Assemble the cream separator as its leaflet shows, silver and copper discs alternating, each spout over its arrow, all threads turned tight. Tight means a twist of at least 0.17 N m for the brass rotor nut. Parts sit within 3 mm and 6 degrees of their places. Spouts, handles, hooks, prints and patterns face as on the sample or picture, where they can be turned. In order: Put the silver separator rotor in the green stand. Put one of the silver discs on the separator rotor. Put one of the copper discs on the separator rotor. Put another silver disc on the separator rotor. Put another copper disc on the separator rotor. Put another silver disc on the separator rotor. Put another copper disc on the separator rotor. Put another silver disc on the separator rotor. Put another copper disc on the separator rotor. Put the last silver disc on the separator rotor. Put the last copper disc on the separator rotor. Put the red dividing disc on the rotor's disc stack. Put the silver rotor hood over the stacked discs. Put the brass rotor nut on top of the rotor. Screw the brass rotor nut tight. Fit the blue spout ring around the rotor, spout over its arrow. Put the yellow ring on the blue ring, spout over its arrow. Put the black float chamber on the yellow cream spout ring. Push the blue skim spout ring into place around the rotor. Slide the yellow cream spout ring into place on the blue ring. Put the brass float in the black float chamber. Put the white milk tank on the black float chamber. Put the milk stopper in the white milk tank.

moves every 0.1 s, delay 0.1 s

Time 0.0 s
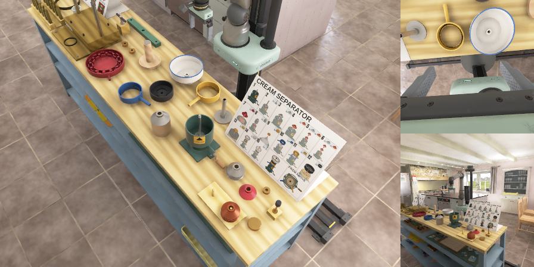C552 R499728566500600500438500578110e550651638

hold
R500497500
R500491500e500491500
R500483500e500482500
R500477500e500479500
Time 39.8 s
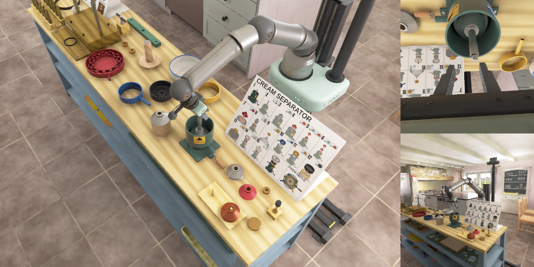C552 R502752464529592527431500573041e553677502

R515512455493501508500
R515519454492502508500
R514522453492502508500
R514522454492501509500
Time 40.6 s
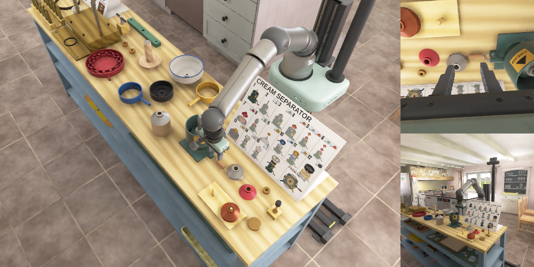C552 R515769422504600504435500576044e565682488

R514521454492501509500
R514521454493501508500
R515521454493501509500
R514522455492502509500
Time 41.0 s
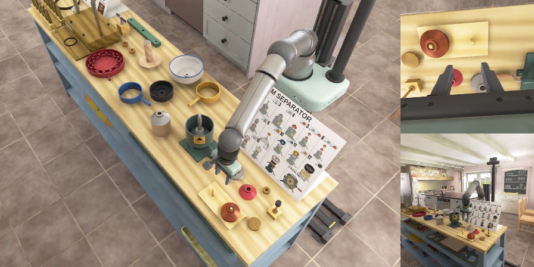C552 R521777404493600495436500577047e570688481

R514523456492502509500
R511525463494501507500
R508526475496500505500
R504522487498500503500
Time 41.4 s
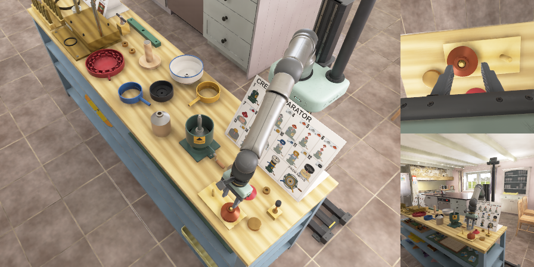C552 R527789386481597485438500578047e577702470

R501515495
R500508498499500501500
hold
hold
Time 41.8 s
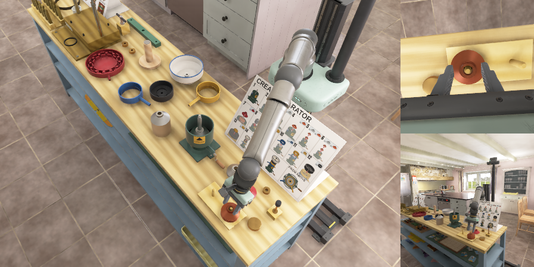C552 R527794384479596484438500578047e578705469

hold
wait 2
R500505501
R501510501500500499500
R501511500
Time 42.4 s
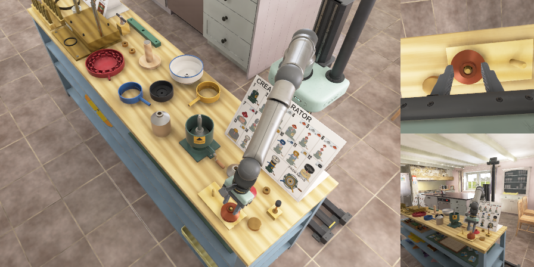C552 R527794384479596484438500578047e578705469

R500508500
hold
hold
R500500500500500500460
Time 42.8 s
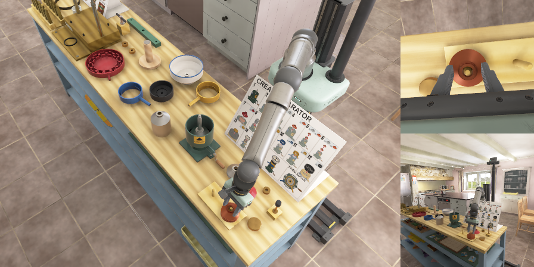C552 R528798385480597484438500578047e577707469

R500500500500500500460
R500500500500500500462
hold
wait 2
R500494500
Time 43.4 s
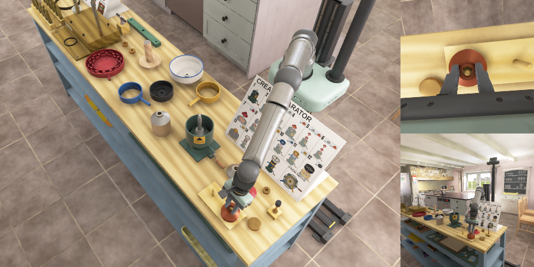C552 R528798385480597484438500578027e577707469

R500488500
R500483501
R499481503
R496478511
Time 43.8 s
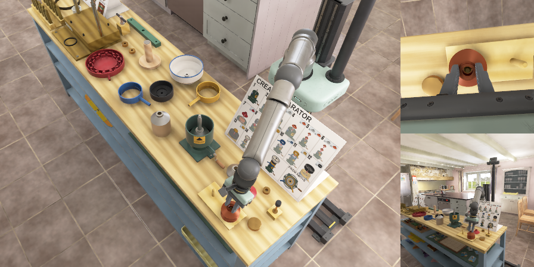C552 R527792385480597484438500578027e578702470

R492475521
R488472531
R486471539
R485471544
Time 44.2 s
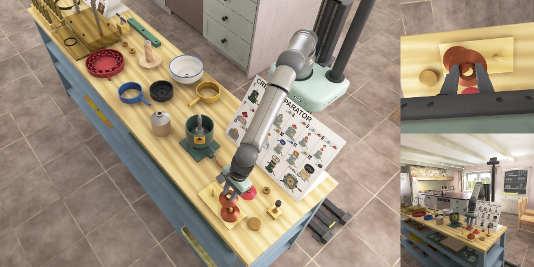C552 R523781396480597483438500578027e577685478

R484472545
R484474545
R484475545
R484475545
